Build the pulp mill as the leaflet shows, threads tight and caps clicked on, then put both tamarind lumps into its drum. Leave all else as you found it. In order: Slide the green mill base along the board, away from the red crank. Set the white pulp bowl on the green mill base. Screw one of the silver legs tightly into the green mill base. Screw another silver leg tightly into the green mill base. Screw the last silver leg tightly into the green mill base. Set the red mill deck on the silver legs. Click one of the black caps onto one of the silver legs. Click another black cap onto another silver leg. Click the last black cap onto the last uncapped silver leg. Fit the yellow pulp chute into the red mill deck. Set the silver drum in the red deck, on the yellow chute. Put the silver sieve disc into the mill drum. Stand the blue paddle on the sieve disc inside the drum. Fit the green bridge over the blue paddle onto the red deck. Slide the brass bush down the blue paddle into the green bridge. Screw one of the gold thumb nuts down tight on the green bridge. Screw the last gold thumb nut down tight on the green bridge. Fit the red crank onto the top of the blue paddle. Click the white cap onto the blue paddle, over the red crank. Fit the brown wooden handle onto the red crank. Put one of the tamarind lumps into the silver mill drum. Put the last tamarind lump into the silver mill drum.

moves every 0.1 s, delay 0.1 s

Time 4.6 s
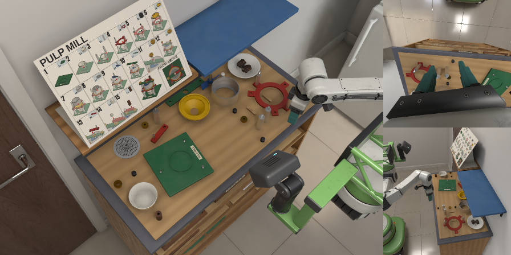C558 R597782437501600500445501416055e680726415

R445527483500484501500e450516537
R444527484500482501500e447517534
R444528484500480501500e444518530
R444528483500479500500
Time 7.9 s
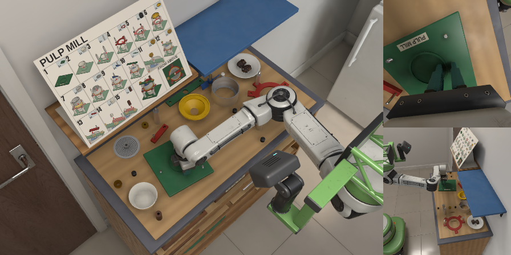C558 R499832409500600500535500407022e580758434

R500501500
R500500500500500500478
hold
hold
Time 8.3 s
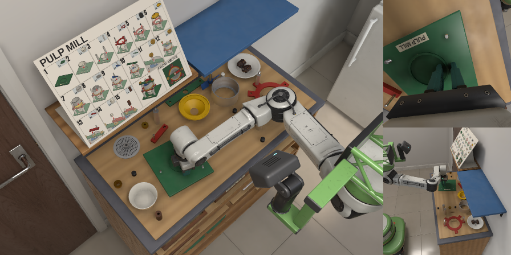C558 R499834410500600500535500406022e580759434

hold
hold
R500500499
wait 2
R501500498
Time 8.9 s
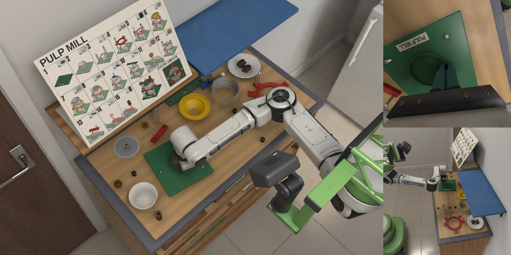C558 R499834410500600500536500407007e580759434

R502500496
R503500495500500500500
R504500493
R505500492
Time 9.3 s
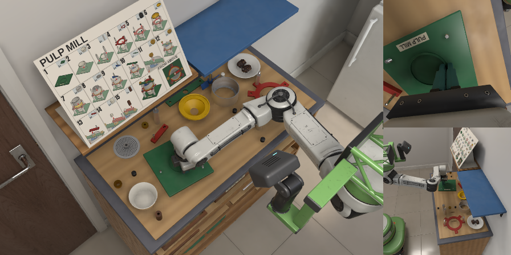C558 R499834410499600501536501407007e580759434

R506500491
R507500490
R508500489
R509500487
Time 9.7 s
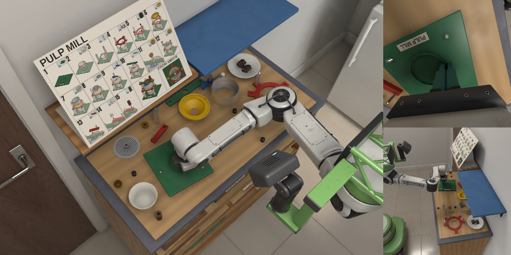C558 R499834410498600502536503407007e580759434

R508500487
R508500487
R508500487
R508500487
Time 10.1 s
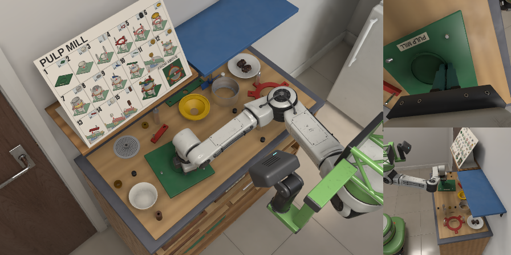C558 R500834408498600502536503407007e581759434

R508500487
R508500487
R508501487
R508501487
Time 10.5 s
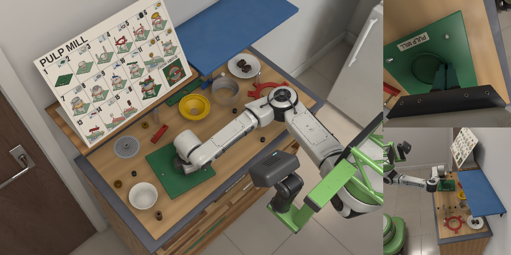C558 R501833407498600502536503407007e582759435

R508501487
R508501487
R508501486
Re499497500
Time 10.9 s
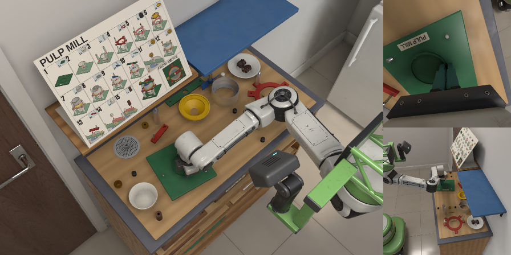C558 R502833406498600503536503407007e582759435

R507501487
R508501486
R509501485
R509501485
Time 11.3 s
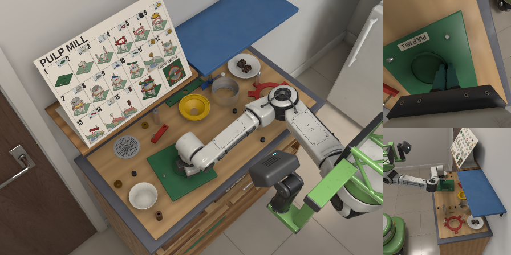C558 R502833405498600503536504407007e582758435

R508501485
R508501485
R508501485
R508501485
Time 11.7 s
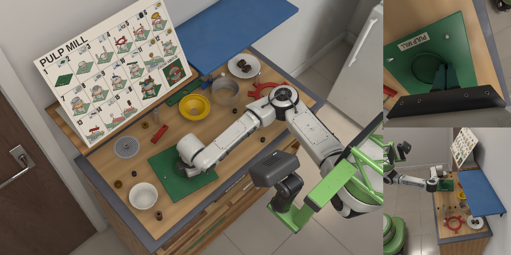C558 R503833404498600503536504407007e582758435

R508501485
R508501485
R508501485
R508501485
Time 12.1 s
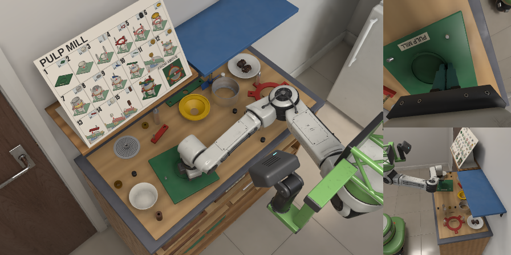C558 R504833402498600503536504407007e583759435

R508502486
R508502486
R508502485
R509502484
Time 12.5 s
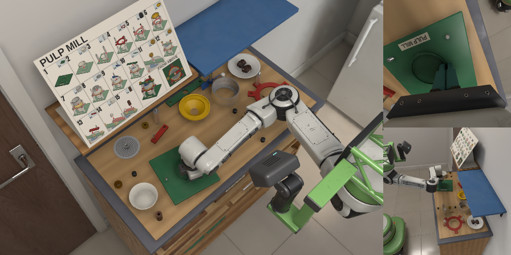C558 R505833401498600504536504407007e583759435

R509502484
R509502484
R509502484
R509502484
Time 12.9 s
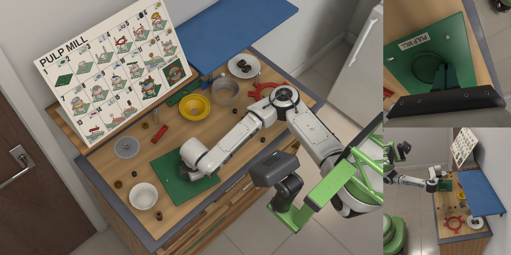C558 R506833400498600503536504407007e583759435

R509501485
R509501485
R509502485
R509502485
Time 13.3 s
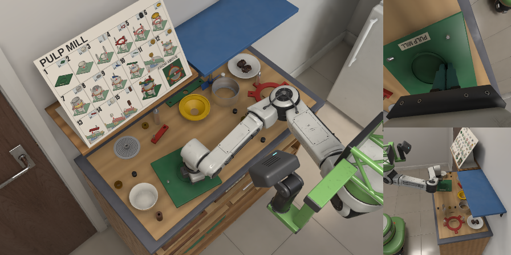C558 R507833399498600503536504407007e583759435

R509502485
R509502485
R509502485
R509502485
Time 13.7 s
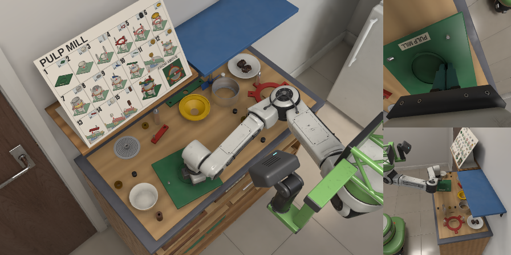C558 R507833398498600503536504407007e584759435

R509502485
R509502485
R508502485
R506502488
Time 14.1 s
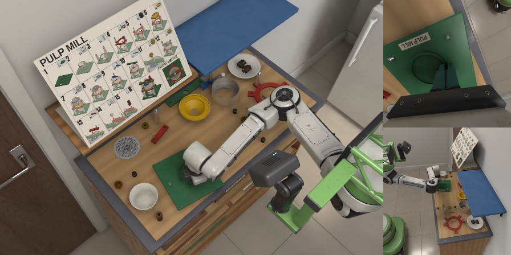C558 R508833396498600503536504407007e584760435

R505502491
R503502492
R502502494
hold
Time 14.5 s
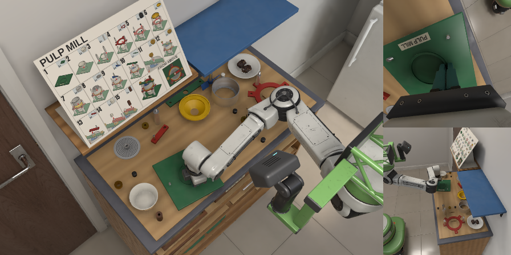C558 R508833396499600502536503407007e584760435

hold
R502501495
R501500496498500499515
hold
hold
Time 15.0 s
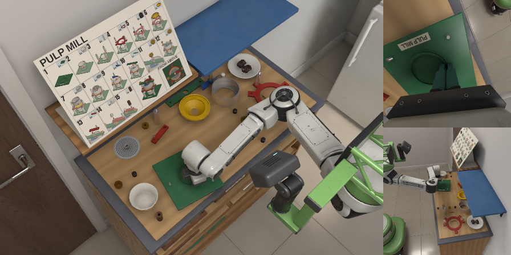C558 R508833396500600501536501407007e583760435

hold
hold
hold
hold
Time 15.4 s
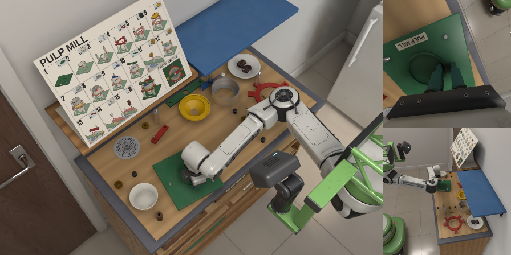C558 R508833395500600500536500407022e583760435

hold
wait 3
R500496500500499500500
R498493499501497500497
R493490495502493501500
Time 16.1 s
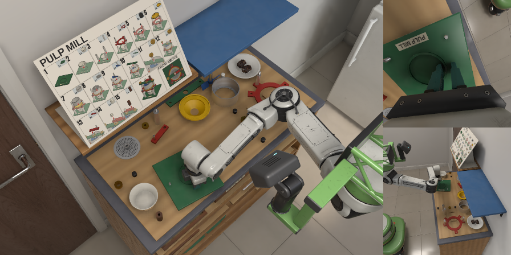C558 R508833395500600500536500407022e583760435

R486489491503489502500e484487495
R477485485504484502500e474484490
R469482480505481503500
R465480477505477504500
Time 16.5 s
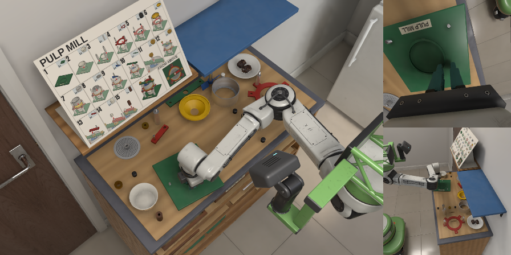C558 R504829393498600503547504412019e577755433

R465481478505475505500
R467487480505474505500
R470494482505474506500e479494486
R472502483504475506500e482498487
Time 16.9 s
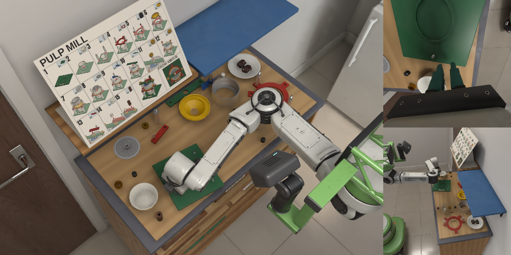C558 R488821383489599509576514437019e564751426

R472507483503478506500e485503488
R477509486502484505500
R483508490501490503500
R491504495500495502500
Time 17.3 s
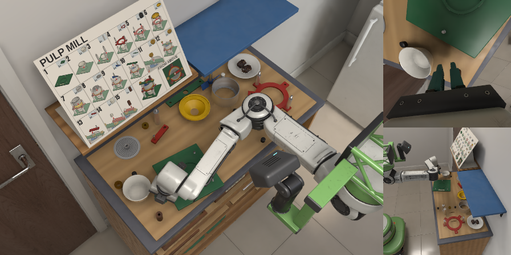C558 R478823377480598509590522462019e557751421

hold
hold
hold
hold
